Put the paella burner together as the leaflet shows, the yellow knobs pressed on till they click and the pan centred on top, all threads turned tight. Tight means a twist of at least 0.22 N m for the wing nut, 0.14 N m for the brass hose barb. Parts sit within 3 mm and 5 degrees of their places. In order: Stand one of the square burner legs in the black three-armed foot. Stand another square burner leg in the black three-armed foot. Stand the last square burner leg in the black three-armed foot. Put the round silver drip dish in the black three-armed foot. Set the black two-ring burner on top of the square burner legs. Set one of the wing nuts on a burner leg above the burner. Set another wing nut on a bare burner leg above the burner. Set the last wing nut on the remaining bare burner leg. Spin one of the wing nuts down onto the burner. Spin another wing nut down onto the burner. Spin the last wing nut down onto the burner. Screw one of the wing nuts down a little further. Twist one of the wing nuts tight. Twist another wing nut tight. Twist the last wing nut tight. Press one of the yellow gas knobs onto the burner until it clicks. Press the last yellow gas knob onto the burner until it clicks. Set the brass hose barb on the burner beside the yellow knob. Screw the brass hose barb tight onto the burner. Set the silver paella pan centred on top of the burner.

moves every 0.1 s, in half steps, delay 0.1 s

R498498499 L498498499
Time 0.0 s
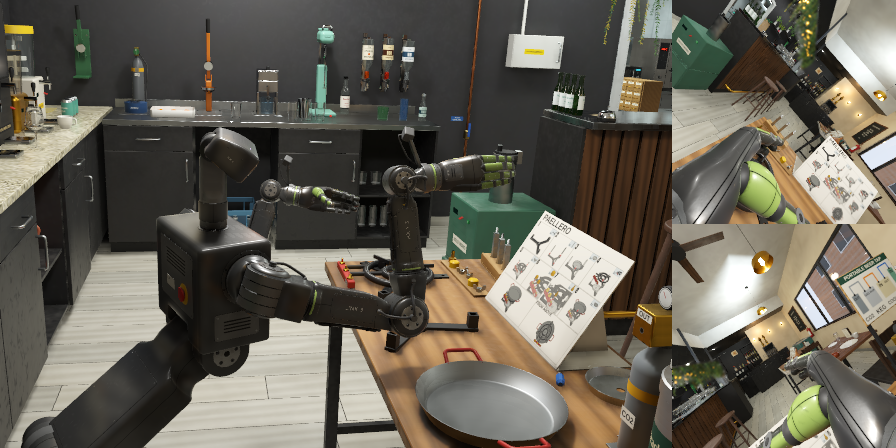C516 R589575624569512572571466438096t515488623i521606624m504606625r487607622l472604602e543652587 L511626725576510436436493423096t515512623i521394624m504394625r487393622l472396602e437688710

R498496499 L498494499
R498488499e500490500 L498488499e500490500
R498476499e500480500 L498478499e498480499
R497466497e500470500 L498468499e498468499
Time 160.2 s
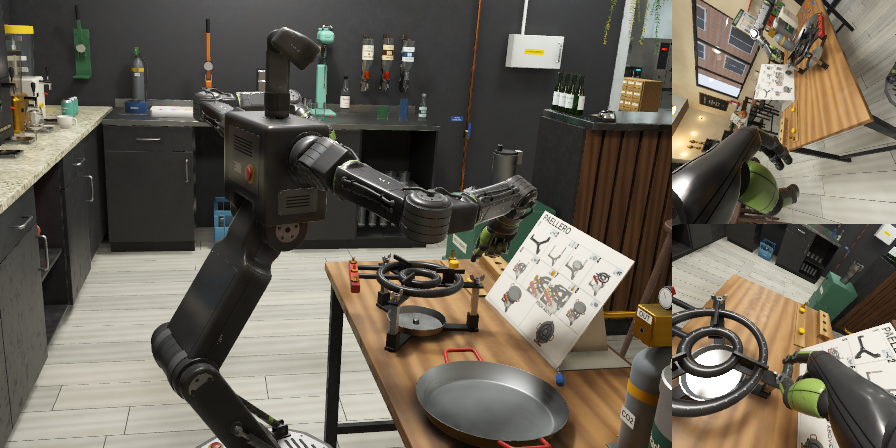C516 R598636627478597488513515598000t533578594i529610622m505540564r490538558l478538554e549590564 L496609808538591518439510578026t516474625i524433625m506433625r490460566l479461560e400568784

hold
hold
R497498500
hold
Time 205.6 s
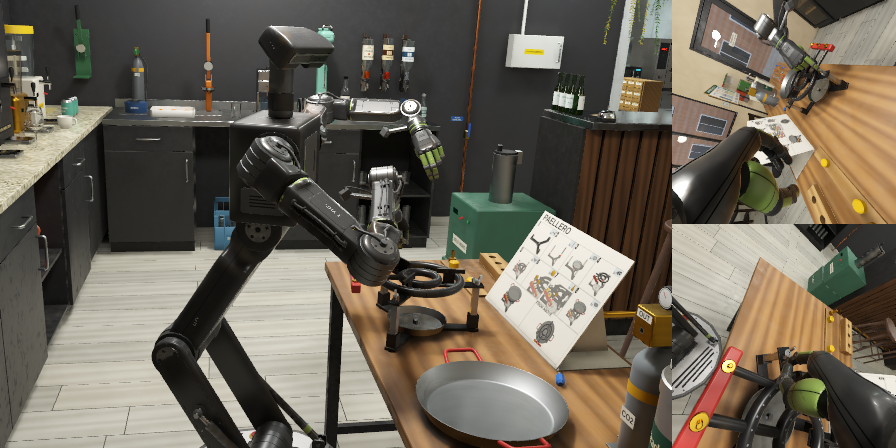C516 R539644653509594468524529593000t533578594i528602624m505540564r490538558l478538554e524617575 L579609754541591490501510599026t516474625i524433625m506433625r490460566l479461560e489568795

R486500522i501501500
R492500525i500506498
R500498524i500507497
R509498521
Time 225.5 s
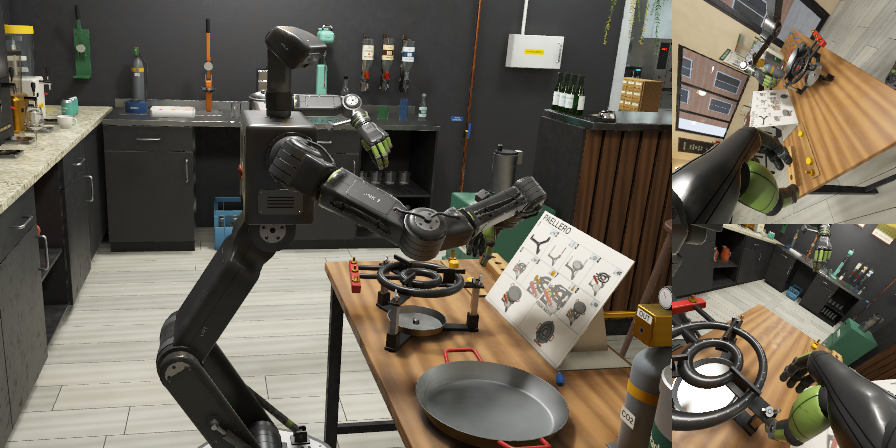C516 R595635642483598500476496597048t515516625i521580626m504577626r488576622l472575609e549604582 L541609788542591505468510594026t516474625i524433625m506433625r490460566l479461560e443568796

R500524494t500508500i500495500m500495500r500495500
Rt500504500i500494500m500497500
R500498497500500500500t500502499
R500498500t500506498i500494499m500497499
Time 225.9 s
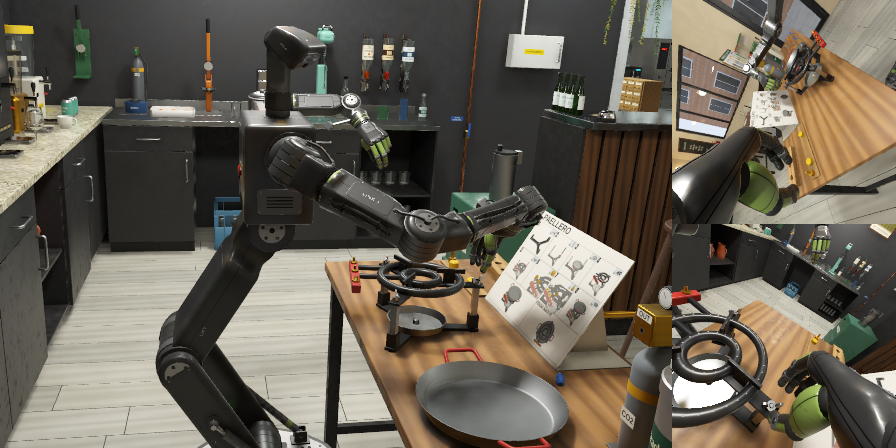C516 R596639641482598500478496597031t515523625i521570626m504569626r488569622l472572609e549606584 L541608787542591505468510594026t516474625i524433625m506433625r490460566l479461560e442567796

Rt500501500i500499500m499500500
R497502497
R491512495501496498500m500501500
R488522495501494498500
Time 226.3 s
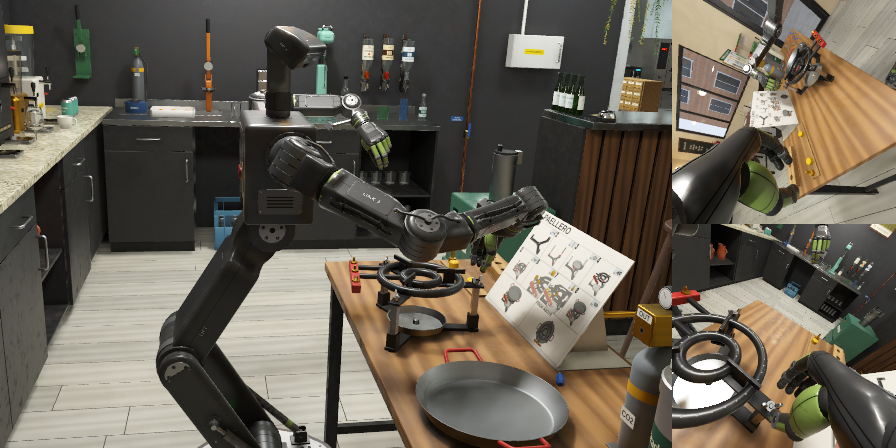C516 R596640642482598500477496597029t515525624i521568626m504569625r488569622l472572609e549606584 L541609788542591505468510594026t516474625i524433625m506433625r490460566l479461560e442567796

R488526495
R491526498500498500500
R493524496
R494520498t500506500i500494500m500495500r500495500l500495500
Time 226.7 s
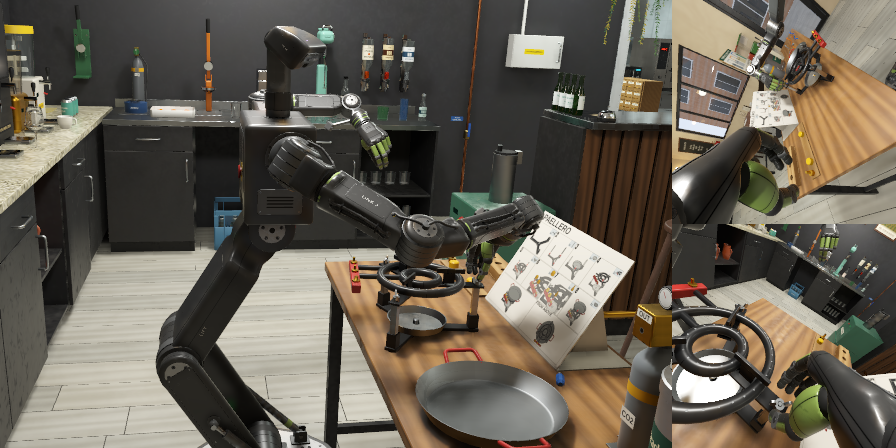C516 R594646641483599499475496597029t515524625i521569626m504569625r488569622l472572609e548608583 L541609787542591505468510594026t516474625i524433625m506433625r490460566l479461560e442567796

hold
R498502499t500506500i500494500m500495500r500494500l500495500
Rt500505500i500494500m500495500r500494500l500495500
Rt500505500i500494500m500495500r500495500l500495500
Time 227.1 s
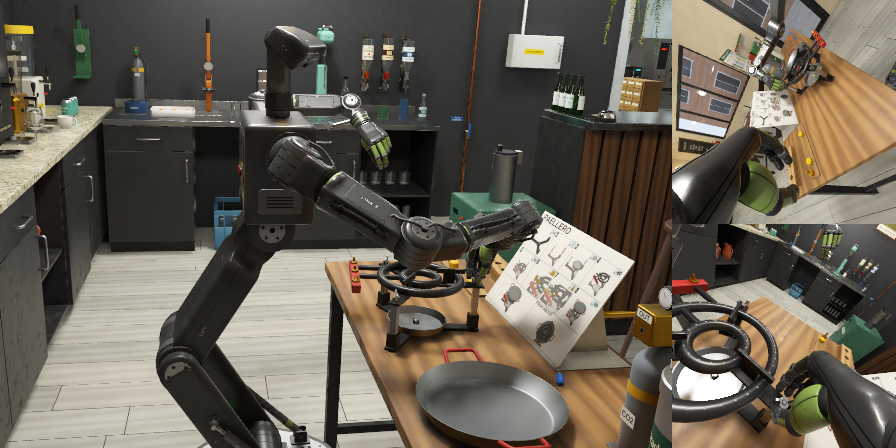C516 R594648641483599499474496597017t515531625i521562626m504563625r488563622l472566609e547610583 L541609787542591505468510594026t516474625i524433625m506433625r490460566l479461560e442567796

Rt500505500i500493500m500495500l500495500
Rt500505500i500493500m500498500r500500499l500495500
Rt500500499i500493500m500501500l500495500
Rt501510496i500495497m500497498r500497499l500494500
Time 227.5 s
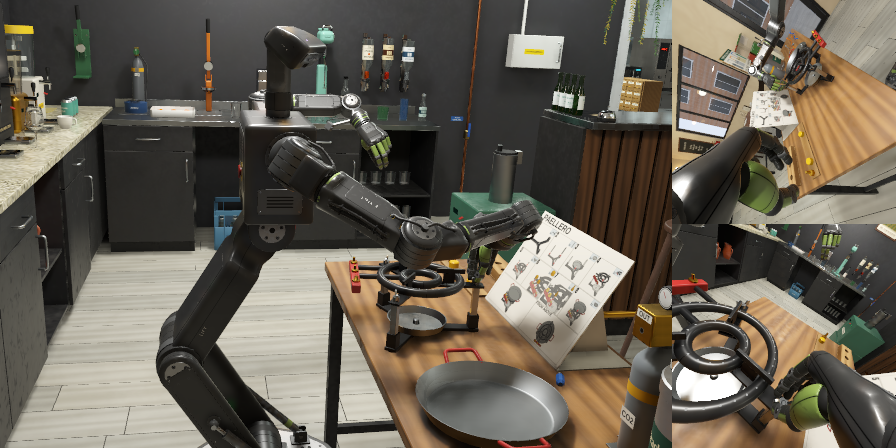C516 R594648641483599499474496597008t515534625i521554626m504560626r487561622l472559609e547610584 L541609788542591505468510594026t516474625i524433625m506433625r490460566l479461560e442567796

Rt502522491i499490494m500493497
R497498497t504532485i499487492m500489495r501495498
Rt504529486r501495498
R497496497500504500500t503526488
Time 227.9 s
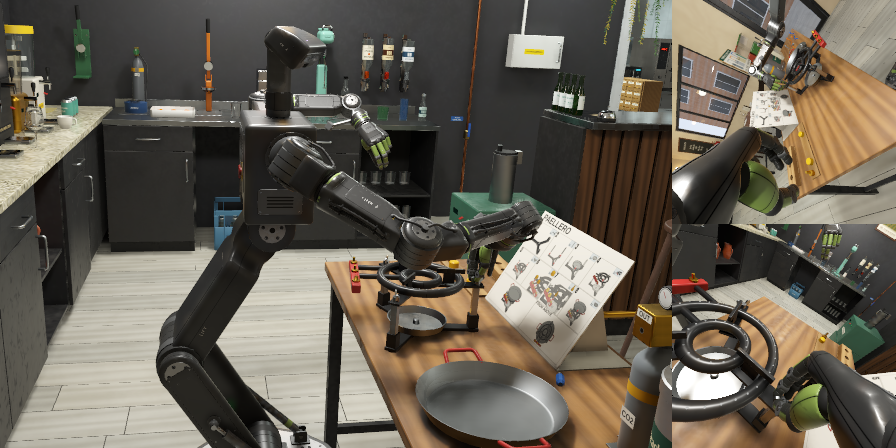C516 R594648641483599499474496597001t516539623i524551624m503560625r488559621l472554609e547610583 L541609787542591505468510594026t516474625i524433625m506433625r490460566l479461560e442567796

R497496500497520500500t503527487i496486493m501489496r500497499
R496496502493536499500e485502468
R496496502490552499500t502525489i496488494m501491497
R497496503490562499500t503528487i496486493m501490496
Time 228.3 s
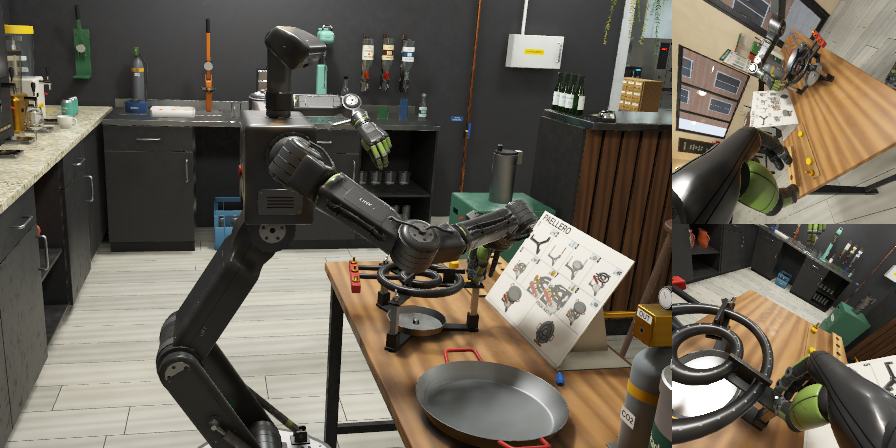C516 R594648642483599499498501600001t516539623i524550624m504559625r487558621l472554609e544611577 L541609787542591505468510594026t516474625i524433625m506433625r490460566l479461560e442567796

R499496504489566501500t503528486m501489495
R499496504489568501500
R502498504489568498500t503523489i500488494m501490495
R502498504489566498500t502519493i501490496m501492497r500499500
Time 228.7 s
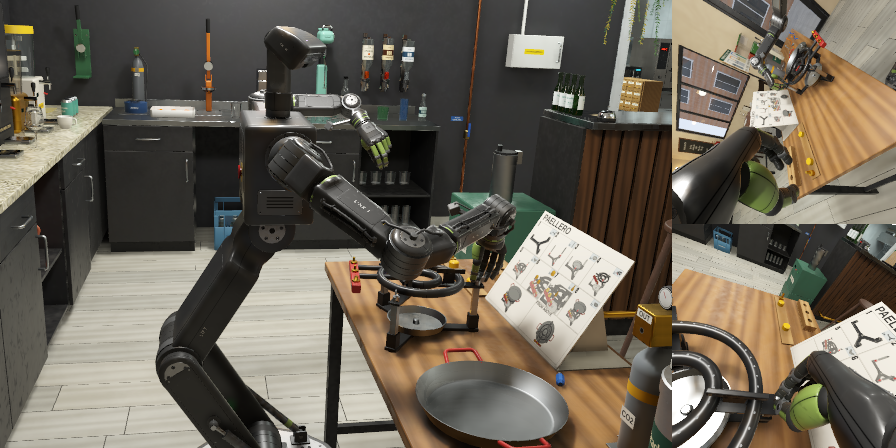C516 R594648643483599500540507591002t515539623i518551624m504559625r487558621l472554609e540611572 L541609787542591505468510594026t516474625i524433625m506433625r490460566l479461560e442568796

R502498504489566501500t502519492
R503498505489568501500t502520492i501492496
R505498504489568501500t503524490i501492496
R505498504487568500500t504527488i500491496m500491496r501497499
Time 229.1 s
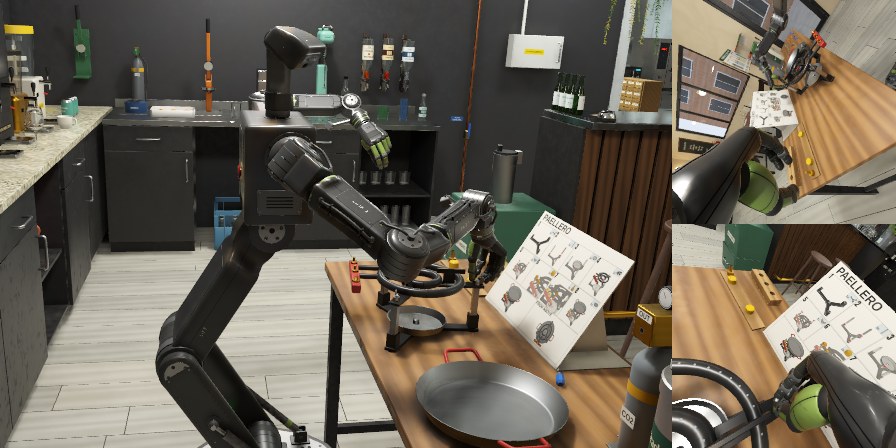C516 R595648644483599500582514556003t514537624i520549623m505559625r487559621l472554609e539612570 L541609787542591505468510594026t516474625i524433625m506433625r490460566l479461560e443568796

R505498504487568500500t505531485i500490495m500490495
R505498504487566500500
R506500502489566501500i499491496r500495498
R506500502489564501500t507531485i498494497
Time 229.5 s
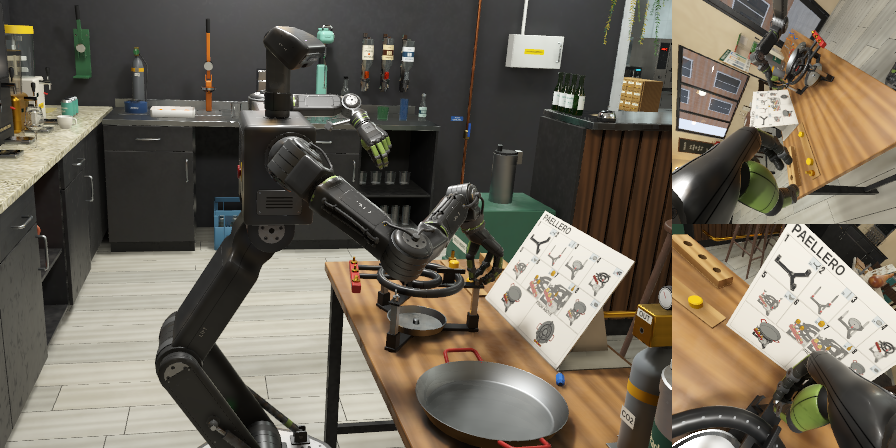C516 R596648644483599500597516516002t512536624i522547622m504560625r488561622l472554609e541613575 L541609787542591505468510594026t516474625i524433625m506433625r490460566l479461560e443568796

R507500501489554501500t509532484i499496498m500489495
R506500500492538501500
Rt512533484i500499499r501492497
R503498500499506502500
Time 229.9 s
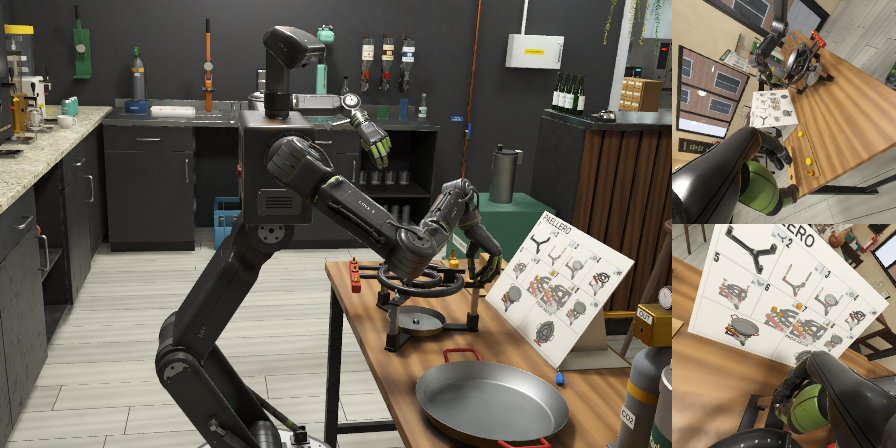C516 R596648644483599500597516482002t510535624i520545621m503561625r487562622l472554609e544615583 L540609787542591505468510594026t516474625i524433625m506433625r490460566l479461560e443568796

R504498501
hold
Rt513533484i500500501m501487495
hold
Rt509523491m501491496r501495498
Rt502506499i500500499m500498499r500499500
Rt499499500i500501499m500502500r500502500l500502500
Rt500497500i500504500m500504500r500504500l500504500
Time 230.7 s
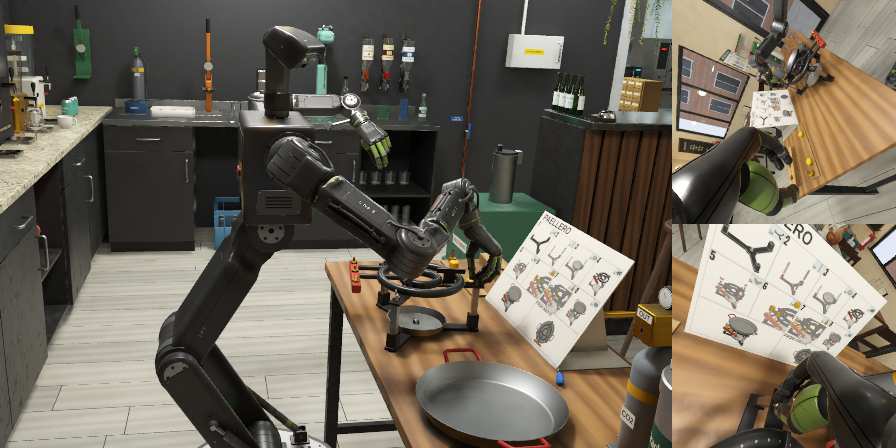C516 R596648644483599500597516481004t510534624i520546622m504561625r486561622l472554609e544615583 L540608787542591505468510594026t516474625i524433625m506433625r490460566l479461560e443568796

Rt502495499i500510501m500507500r500507500l500508500
Rt505493499i500516503m500507500r501509500l500511500
Rt508494500i501515503m500503500r501504500l500508500
Rt508496500i501511502r501500499l500508500
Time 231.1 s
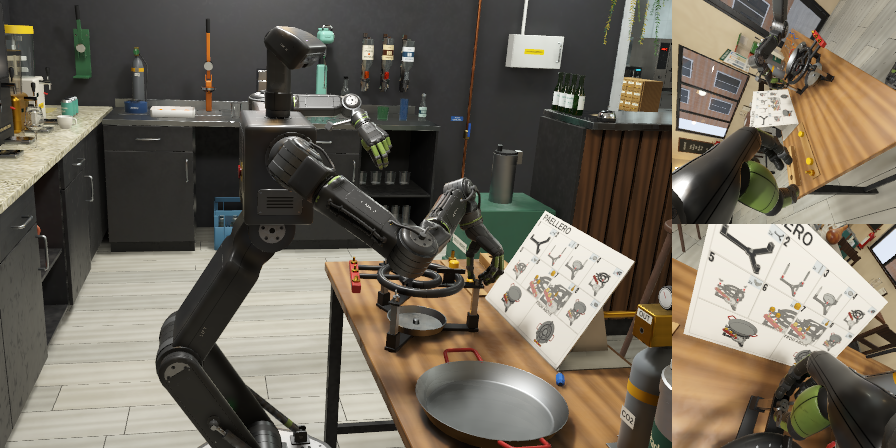C516 R597648645483599500597517481020t509527624i520556623m503568625r487569622l472562609e545615584 L541609788542591505467510594026t516474625i524433625m506433625r490460566l479461560e443568796

R498494499t507499500i501506501e504492498
R501476496t504501500r500499500
R501460493t499502500
R495456485
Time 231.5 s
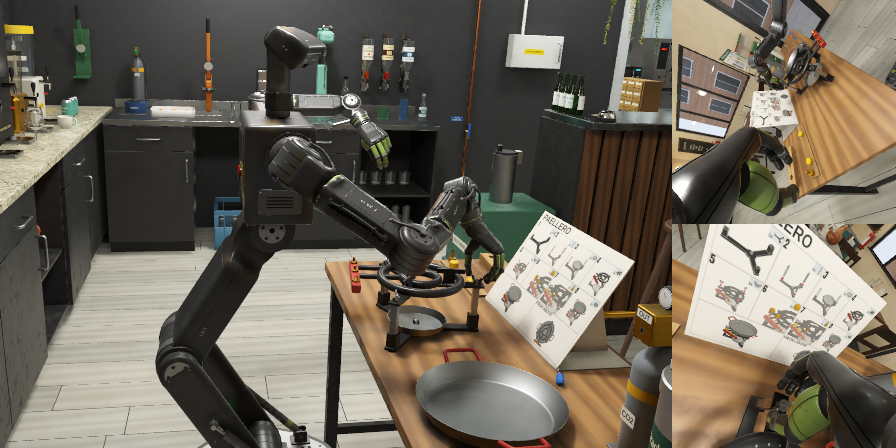C516 R597646645483599500597517481029t518523624i521567625m503568625r487569621l472570609e546613584 L541609788542591505467510594026t516474625i524433625m506433625r490460566l479461560e443568796

R491464479t497502500
R493480483i500501500
hold
R497498497
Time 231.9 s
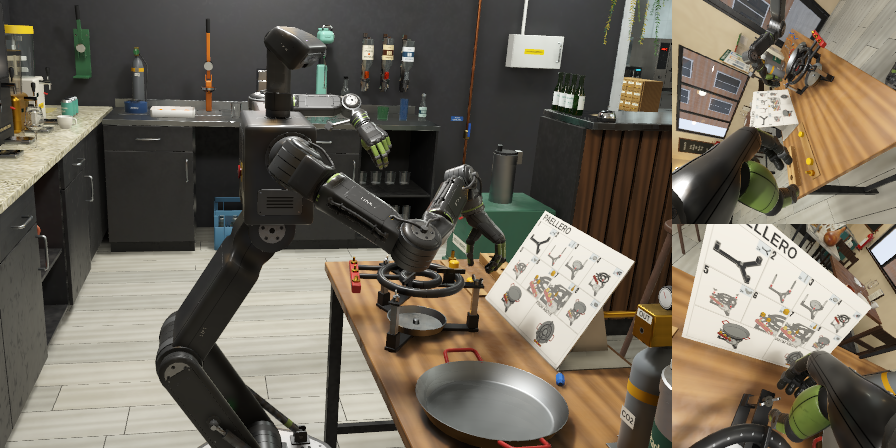C516 R596639642483599500597517481027t515526624i521568625m503568625r487569622l472570609e546611582 L541609787542591505468510594026t516474625i524433625m506433625r490460566l479461560e443568796

hold
R498500499500494500500
R499504502506478500500
R498508506508460499500
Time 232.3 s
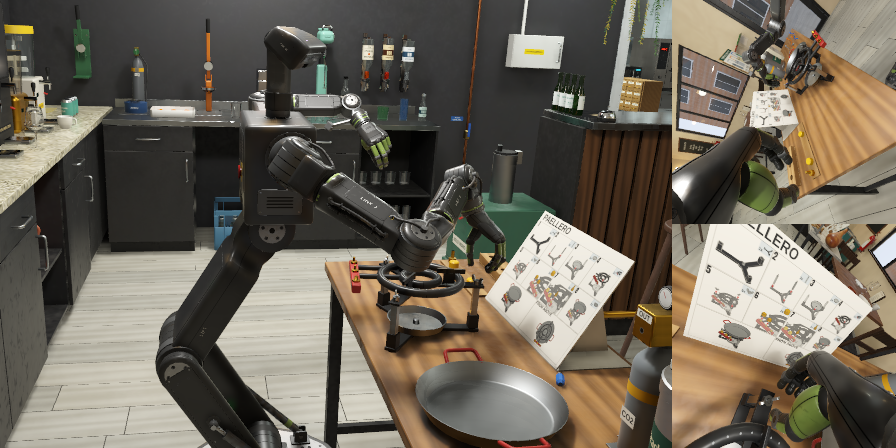C516 R596640642483598500598517488027t515526624i521568625m504568625r487569622l472570609e545611580 L541609788542591505468510594026t516474625i524433625m506433625r490460566l479461560e443568796

R498510509510446501500
R498512509510444501500
R498518506510454501500
R495524503508468499500
